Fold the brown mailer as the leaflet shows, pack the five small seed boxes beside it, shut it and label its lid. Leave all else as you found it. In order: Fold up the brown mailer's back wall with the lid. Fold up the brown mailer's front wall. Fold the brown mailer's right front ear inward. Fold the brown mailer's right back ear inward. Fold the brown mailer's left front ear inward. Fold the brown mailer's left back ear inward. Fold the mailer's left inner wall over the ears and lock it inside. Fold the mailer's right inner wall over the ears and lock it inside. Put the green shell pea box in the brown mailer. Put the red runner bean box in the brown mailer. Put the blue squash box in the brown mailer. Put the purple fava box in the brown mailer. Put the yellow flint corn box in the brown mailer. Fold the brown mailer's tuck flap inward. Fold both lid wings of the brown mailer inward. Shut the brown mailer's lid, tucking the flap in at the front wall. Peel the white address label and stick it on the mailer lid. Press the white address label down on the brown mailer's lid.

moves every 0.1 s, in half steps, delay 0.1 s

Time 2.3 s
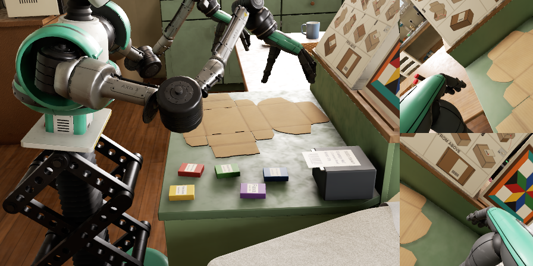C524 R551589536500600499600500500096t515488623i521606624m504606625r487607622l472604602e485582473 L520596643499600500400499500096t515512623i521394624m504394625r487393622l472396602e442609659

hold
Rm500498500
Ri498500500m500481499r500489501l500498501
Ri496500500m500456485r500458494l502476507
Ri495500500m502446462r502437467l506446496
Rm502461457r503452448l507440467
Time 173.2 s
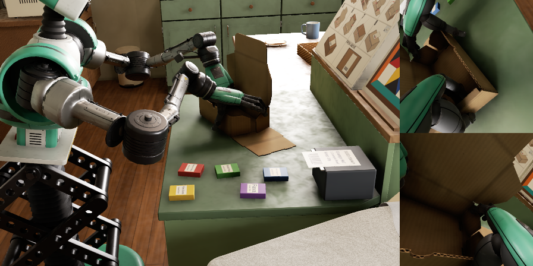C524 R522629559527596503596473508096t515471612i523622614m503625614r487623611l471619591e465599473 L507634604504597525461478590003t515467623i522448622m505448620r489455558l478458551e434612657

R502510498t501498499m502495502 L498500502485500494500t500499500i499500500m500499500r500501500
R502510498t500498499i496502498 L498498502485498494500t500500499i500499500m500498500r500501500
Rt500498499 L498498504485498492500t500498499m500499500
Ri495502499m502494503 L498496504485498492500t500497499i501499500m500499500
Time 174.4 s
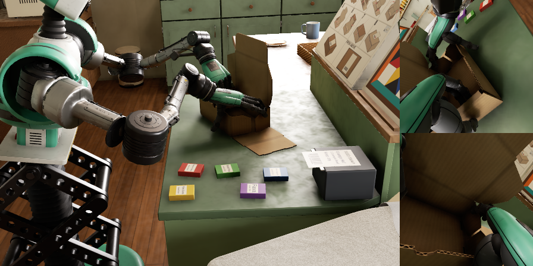C524 R522630560528596503596472509096t514467610i521622614m503622615r487623611l471619591e464600473 L507630602514599502461503592032t515477624i523429626m506431625r490460566l479461556e427615662

L497486510466506485500m500498500l500501502
Rt501502502m503496502 L497492508471504488500m500499500r500499499l500500502
Ri496501499m503497501 Li500501499m500501500r500498498
Ri496500499 Lm500501500r500499499
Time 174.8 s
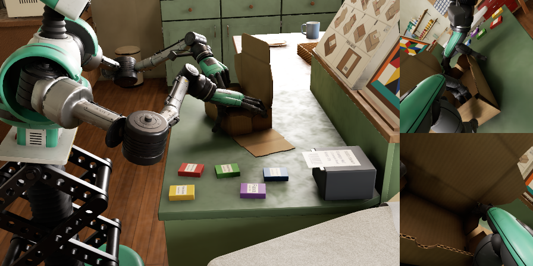C524 R522631559528596503596472508096t515470613i519624613m504621615r487623611l471619591e464600472 L507626603523595481465527590036t515478624i524427626m506428625r490461568l479461558e419619664

Ri497500499m504498501 Ll500500501
Li500502500
Ri497500500m503499501 Lt500499500
Ri497499500
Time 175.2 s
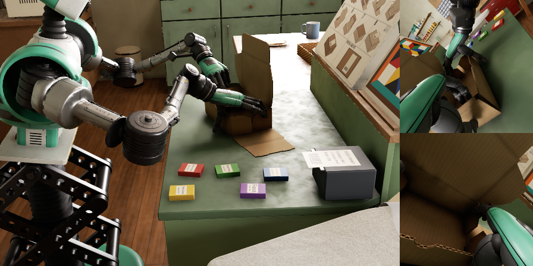C524 R522631559528596502596472508096t515471613i520624613m505621615r487623611l471619591e464600472 L507626603523595479465528589035t515478624i524428625m506428625r490460567l479461559e419619664

Rm503499501 L496498498
Rm502500500 L494496497
Ri498499501
Ri498498501 L498498500
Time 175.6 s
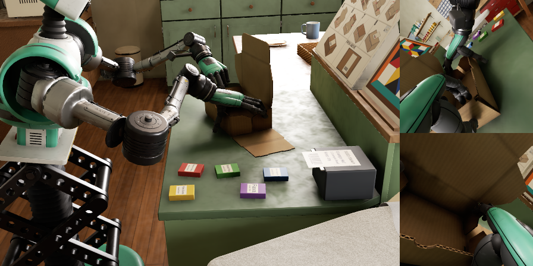C524 R522631559528596502596472508096t515471613i520624612m505621615r487623611l471619591e464600472 L506626603523595479465528589034t515478624i524428625m506429625r490460567l478461560e419619664

Rm502500500
Ri498498501
Ri498498501m502501500
L500506500
L500512500
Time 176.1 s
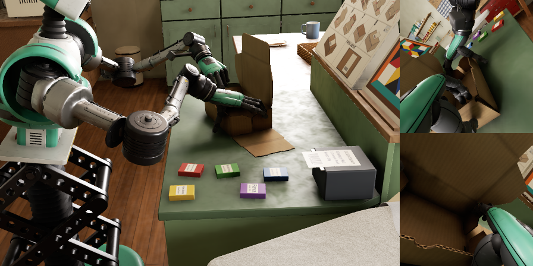C524 R522631559528596502596472508096t515471613i520623613m505622615r487623611l471619591e464600472 L506626603523595479465528589034t515478624i524428625m506429625r490460567l478461560e418619664

Rm501501500 L498514502
Ri499498502 L498514502
L500516502
L500516502i501500500
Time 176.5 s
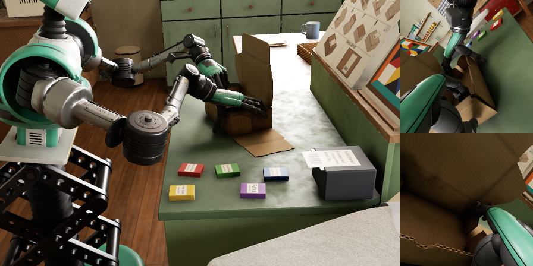C524 R522631559528596502596472508096t515471613i520622614m505623615r487623611l471619591e464600472 L506628603523595479465528589034t515478624i524429625m506429625r490460567l478461560e417619664

L500516502
Ri500499500
Rm500500499 L500514502500500502500
R502500502i500499499 Li499501500
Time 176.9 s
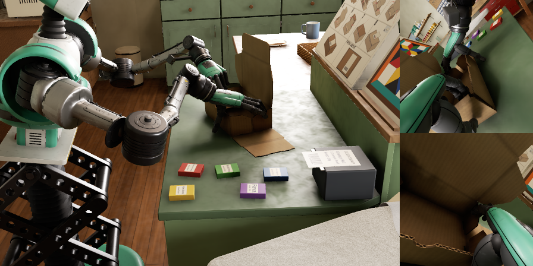C524 R522631559527596502596472508096t515471613i520621615m505623615r487623611l471619591e464600472 L506629603524595479465528589034t515478624i524428625m506429625r490459565l478461560e417620664

hold
R502500500i500501499 L502500500500500500500
hold
hold
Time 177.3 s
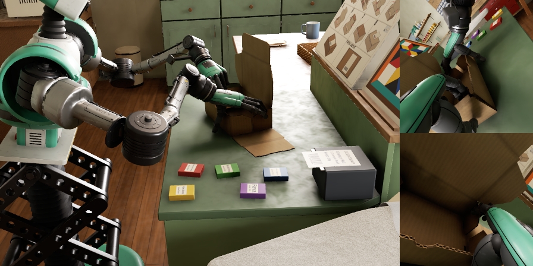C524 R522631559527596502596473508096t515471613i521621614m504623614r487623611l471619591e464600472 L506628603525595480465528589034t515478624i524428625m506428625r490460566l478461560e417620664

hold
Rm500499501
L500506502
L498514502500500502500
L498518502499500504500i500501501r499500501
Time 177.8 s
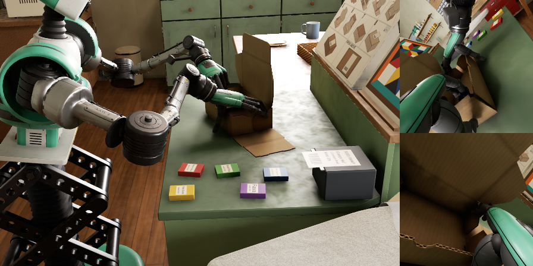C524 R522631559527596502596473508096t515471613i521621613m504623615r487623611l471619591e464600472 L506629603525595479465529589034t515478624i524428625m506428625r490460566l478461560e417620664

L498518502
R500502502i500501500 Li500501500
Lr500501502
hold
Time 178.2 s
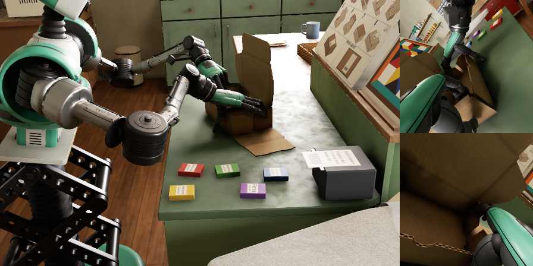C524 R522631559527596502596473508096t515471613i521622613m504623615r487623611l471619591e464600472 L506629603525595479465529589034t515478624i524428626m506428625r489459565l478461560e417620664

hold
R500488500 Lr501502502
R498478502
R498472502 Li500501499r501502503
R502472502500504500500
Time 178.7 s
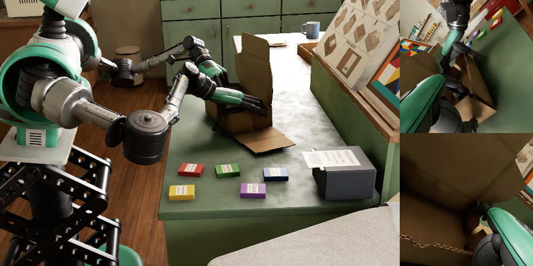C524 R522629559527596503596473508096t515471613i521623613m504623615r487623611l471619591e464599472 L506629603525595479465529589034t515478624i524428626m506429625r490460564l478461560e417620664

R511478507500512500500
R521488513500518500500 Lr500500504
R524494515498522500500 Li500500501
R524494515498522500500t500501500
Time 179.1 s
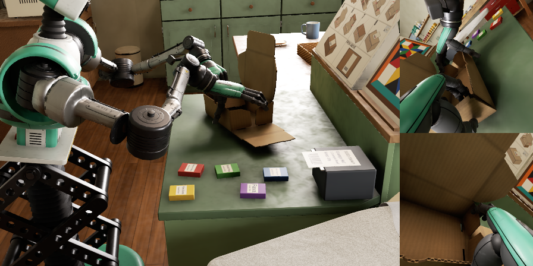C524 R523625560527596501596473501096t515471613i522621614m503623615r487623611l471619591e467598477 L506629603525595479465529589034t515478624i524429625m506429625r490461564l478461560e417620665

R517496510500514500500 Lr500500504
R510500503 Lr500500504
Ri496504498
Ri495504497m502498500 Li500501499
